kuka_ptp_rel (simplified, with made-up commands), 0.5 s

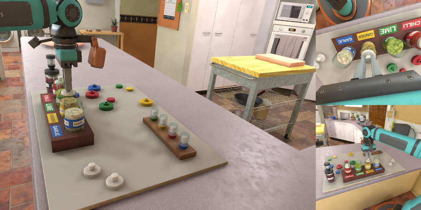R joints -31 -19 106 0 93 27, 401 202 165, 0 0 -100, -7 100 0, 15. Camera 345 -563 432, 42 82 -40, 90 -42 9

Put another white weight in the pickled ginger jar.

PTP_REL {A1 0.06, A2 -0.18, A3 1.84, A4 0.00, A5 -1.66, A6 -0.06}
GRIP(0.3)
